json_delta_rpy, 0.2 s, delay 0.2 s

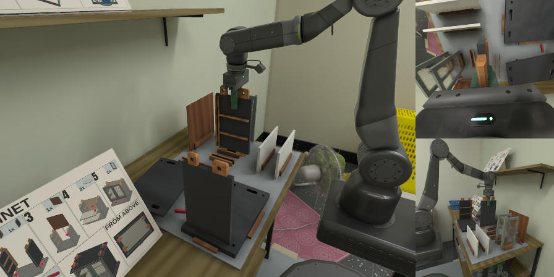R 533 -27 291, 1 -4 -100, 1 100 -4, 12. Base. Camera 179 752 614, 46 -75 -48, -86 -51 -2

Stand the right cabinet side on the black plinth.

{"arm": {"position": {"x": -27.9, "y": 32.7, "z": -2.4}, "rotation": {"roll": 0.7, "pitch": -0.2, "yaw": 0.0}, "grip": 0.00}}
